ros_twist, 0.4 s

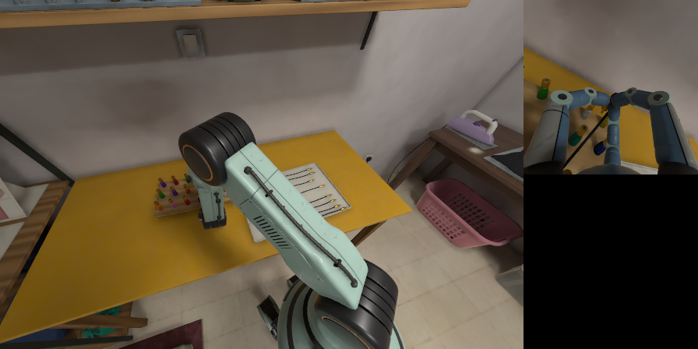R 599 69 166, 96 -29 -4, -29 -96 5, 4, tips 0 -10 132, 8 6 132, -5 8 132. Base. Head -34 49. Camera 38 166 713, 55 -37 -75, -56 -83 0

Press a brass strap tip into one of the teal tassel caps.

twist: {linear: {x: 0.004, y: -0.005, z: -0.011}, angular: {x: 0.00, y: 0.00, z: 0.00}}
gripper: {position: 0.000}
thumb: {thumb_x: 0.000, thumb_y: -0.005, thumb_z: 0.004}
index: {index_x: 0.006, index_y: 0.003, index_z: 0.005}
middle: {middle_x: -0.005, middle_y: 0.003, middle_z: 0.005}
cmd_vel: {linear: {x: 0.000, y: 0.000}, angular: {z: 0.000}}
head: {pan: 0.00, tilt: 0.00}
